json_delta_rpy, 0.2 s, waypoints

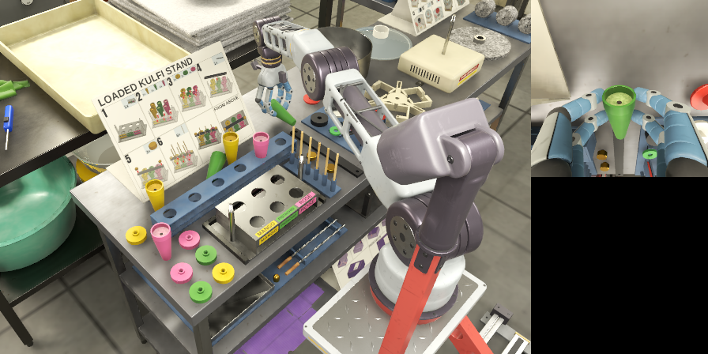R 923 -307 50, -14 1 -99, 0 -100 -1, 37, tips 19 -27 146, 18 26 146, -18 23 146, -18 -24 146. Camera 36 609 992, 51 -50 -70, -70 -72 0

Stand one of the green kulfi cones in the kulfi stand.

{"arm": {"position": {"x": -7.2, "y": 7.0, "z": 60.0}, "rotation": {"roll": 3.7, "pitch": -7.3, "yaw": 4.4}, "grip": 0.18, "thumb": {"thumb_x": -0.1, "thumb_y": 18.3, "thumb_z": -5.8}, "index": {"index_x": 0.0, "index_y": -25.5, "index_z": -9.3}, "middle": {"middle_x": 0.0, "middle_y": -24.5, "middle_z": -9.1}, "ring": {"ring_x": 0.0, "ring_y": 24.4, "ring_z": -9.3}}}
